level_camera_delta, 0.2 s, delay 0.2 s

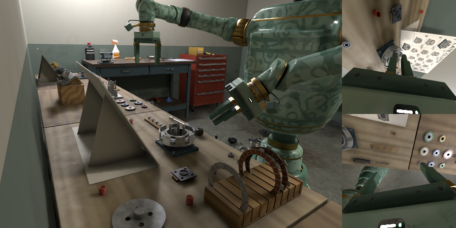R -102 81 976, -1 100 0, -78 -1 63, 110. L 133 207 603, -79 61 1, -61 -78 -11, 13. Base. Camera 342, 1 31 95, 100 -2 0

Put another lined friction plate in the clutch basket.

R500500500500500500500 L538470428509479452500 B500500500
